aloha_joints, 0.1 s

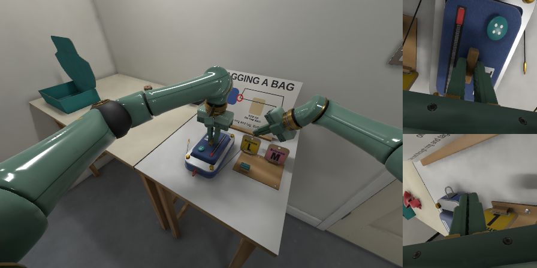R joints 102 6 -101 38 -62 62 16, 719 16 74, 18 67 -72, -21 -69 -69, 1. L joints 95 26 -73 78 123 -126 -93, 607 159 80, 0 1 -100, 11 99 1, 12. Torso joints 204. Base. Head 23 39. Camera 206 34 447, 71 31 -63, 40 -92 0
[1.662, 0.457, -1.278, 1.358, 2.146, -2.195, -1.622, 0.11, 1.787, 0.107, -1.761, 0.659, -1.086, 1.085, 0.272, 0.01, 0.204, 0.000, 0.000, 0.000, 0.406, 0.687]

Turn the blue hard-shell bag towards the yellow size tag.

[1.667, 0.468, -1.289, 1.364, 2.148, -2.183, -1.570, 0.09, 1.807, 0.128, -1.786, 0.709, -1.107, 1.020, 0.383, 0.00, 0.204, 0.000, 0.000, 0.000, 0.406, 0.687]
